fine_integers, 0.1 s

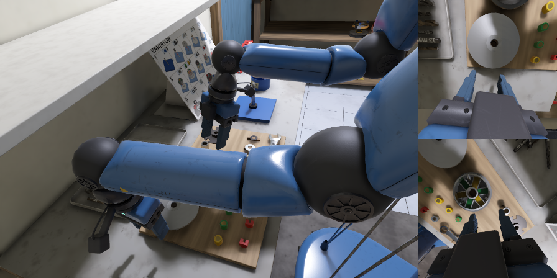R 524 -61 104, 20 13 -97, 86 -49 11, 50. L 570 214 73, -2 -17 -99, -99 14 0, 50. Base. Camera 308 447 544, 32 -71 -62, -93 -34 -9
52361,-6102,10420,-26771,-15805,-3690,4963,56954,21356,7321,19708,-22711,1688,5046,0,0,0

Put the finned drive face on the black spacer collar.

53452,-1018,9940,-25373,-17413,-3021,4963,56945,21358,7324,19703,-22706,1697,5046,12,18,3
